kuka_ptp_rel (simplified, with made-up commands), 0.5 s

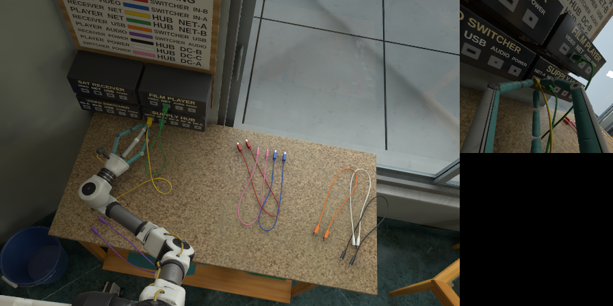R joints 33 5 -73 68 -60 -85 -168, 688 -11 179, 92 -39 2, -39 -92 3, 19, tips 0 -15 199, 14 7 199, -14 8 199. Torso joints 452. Base. Camera 17 -293 1419, 45 -3 -89, 11 -99 8

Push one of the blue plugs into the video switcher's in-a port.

PTP_REL {A1 -4.76, A2 0.00, A3 -3.84, A4 10.29, A5 -2.30, A6 -9.25, A7 -4.01}
GRIP(17.8)
